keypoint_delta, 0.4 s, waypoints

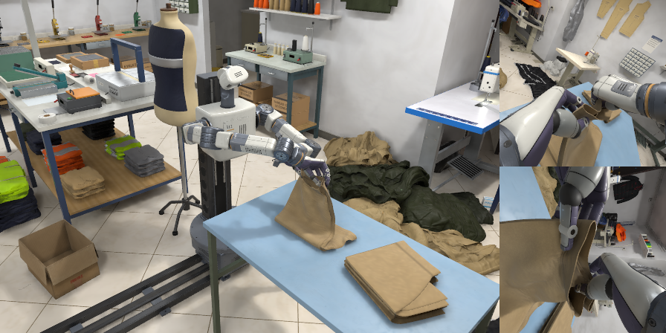R 292 808 1395, 47 72 -51, 73 0 68, 0, tips 17 41 126, 22 55 127, 3 51 126, -13 47 122, -27 49 110. L 226 809 1477, 7 33 -94, -100 6 -5, 0, tips 16 -43 122, 25 -57 126, 3 -56 126, -12 -49 122, -27 -50 109. Base. Camera 1725, 0 46 89, 100 0 0

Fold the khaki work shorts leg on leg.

R516517519492490482489497483t503538480i496475488m502490495r500500500l500500500 L507515510510494497509501501t504472485i495522490m501511494r500500500l500500500 B500500500
